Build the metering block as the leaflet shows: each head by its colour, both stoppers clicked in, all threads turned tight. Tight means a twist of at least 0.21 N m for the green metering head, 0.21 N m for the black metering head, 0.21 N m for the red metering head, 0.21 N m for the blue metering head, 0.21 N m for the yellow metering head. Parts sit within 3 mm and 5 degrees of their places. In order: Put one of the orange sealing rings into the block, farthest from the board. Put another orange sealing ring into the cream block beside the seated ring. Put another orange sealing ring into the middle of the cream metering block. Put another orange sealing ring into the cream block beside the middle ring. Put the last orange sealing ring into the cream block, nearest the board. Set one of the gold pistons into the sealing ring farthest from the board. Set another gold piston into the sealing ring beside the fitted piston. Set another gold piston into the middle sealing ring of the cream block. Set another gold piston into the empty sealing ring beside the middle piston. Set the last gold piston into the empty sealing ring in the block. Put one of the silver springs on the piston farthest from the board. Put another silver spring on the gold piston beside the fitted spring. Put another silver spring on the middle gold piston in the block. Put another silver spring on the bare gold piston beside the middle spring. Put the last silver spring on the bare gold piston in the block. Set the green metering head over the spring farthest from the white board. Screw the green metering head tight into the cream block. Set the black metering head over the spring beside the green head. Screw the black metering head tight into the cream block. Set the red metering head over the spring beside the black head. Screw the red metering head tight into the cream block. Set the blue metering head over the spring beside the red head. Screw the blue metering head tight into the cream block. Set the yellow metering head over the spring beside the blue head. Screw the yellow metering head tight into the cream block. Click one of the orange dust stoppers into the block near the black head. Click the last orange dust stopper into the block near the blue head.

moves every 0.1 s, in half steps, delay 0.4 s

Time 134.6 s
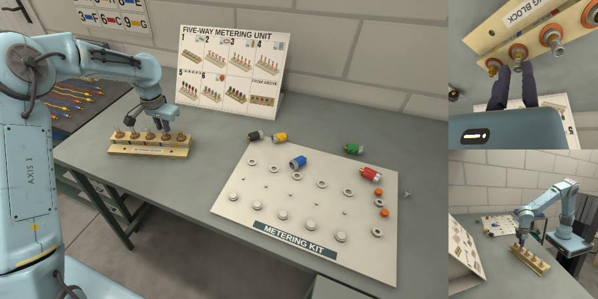C545 R442635404501600500409501542019e416544335

R576492469507554493500
R578494469507554493500
R578496471508554495500e507506505
R578496469508554495500
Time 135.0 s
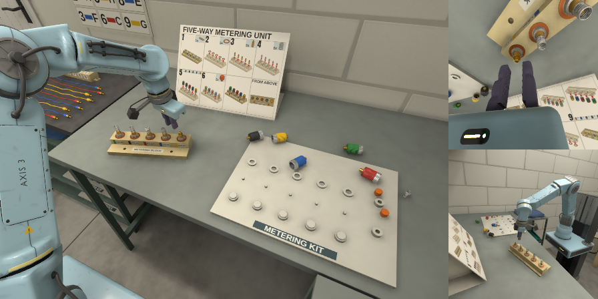C545 R453627399505600502425502567019e417541332

R578496469508554495500
R578496469510554495500
R580498471510554495500
R578498469510552495500
